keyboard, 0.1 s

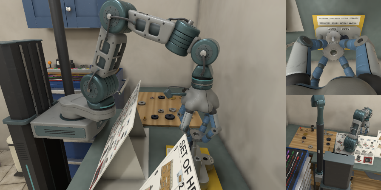R 172 319 484, 0 100 0, 78 0 62, 50, tips 0 -33 157, 34 0 157, 0 35 157, -35 0 157. Base. Camera 1292, 0 36 93, 100 0 0

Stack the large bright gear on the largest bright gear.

> f3 w1 x15 middle 1 -1 -1
